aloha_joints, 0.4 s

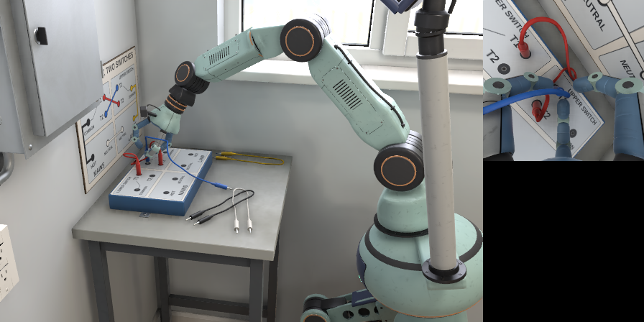R joints 15 25 83 41 38 22, 652 -83 876, 51 24 -83, 43 -90 1, 29, tips 0 -23 133, 20 11 133, -19 11 132. Torso joints 108. Base. Camera 167 1156 1465, 15 -89 -43, -99 -17 1
[0.268, 0.443, 1.453, 0.711, 0.672, 0.391, 0.20, 0.000, -0.023, 0.133, 0.020, 0.011, 0.133, -0.019, 0.011, 0.132, 0.108, 0.000, 0.000, 0.000]

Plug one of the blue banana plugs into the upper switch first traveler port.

[0.198, 0.560, 1.125, 0.255, 1.020, 0.828, 0.19, 0.000, -0.022, 0.132, 0.019, 0.011, 0.133, -0.018, 0.011, 0.132, 0.108, 0.000, 0.000, 0.000]
